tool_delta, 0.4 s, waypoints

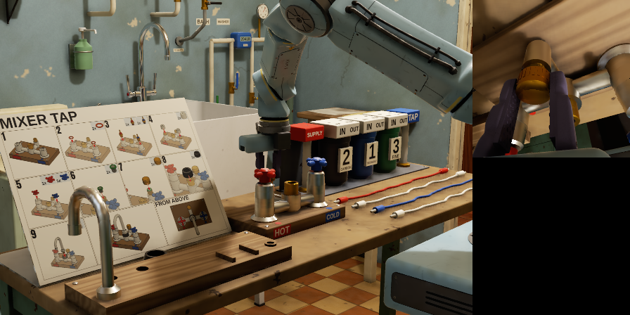R 83 325 1405, 1 100 0, 89 -1 46, 28. Base. Camera 399, 0 20 98, 100 0 0

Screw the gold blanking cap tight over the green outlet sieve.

R499499501500500499515 B500500500
